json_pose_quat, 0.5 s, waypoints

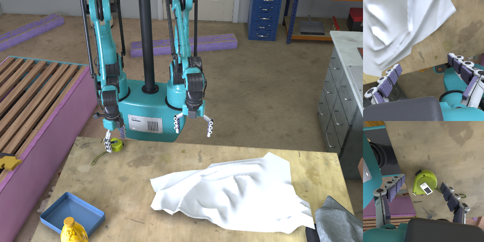R 327 -76 27, 1 0 -100, 95 -30 1, 95. L 383 291 193, 0 0 -100, 0 -100 0, 116. Camera 1603 472 1291, -75 -14 -64, -18 98 0
{"right": {"position": [0.327, -0.076, 0.027], "rotation": [0.002, 0.808, 0.590, 0.003], "gripper": 0.095}, "left": {"position": [0.383, 0.291, 0.193], "rotation": [0.000, 1.000, 0.000, -0.001], "gripper": 0.116}}

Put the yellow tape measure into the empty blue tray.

{"right": {"position": [0.327, -0.076, 0.024], "rotation": [0.001, 0.808, 0.589, 0.002], "gripper": 0.060}, "left": {"rotation": [0.000, 1.000, 0.000, 0.000]}}
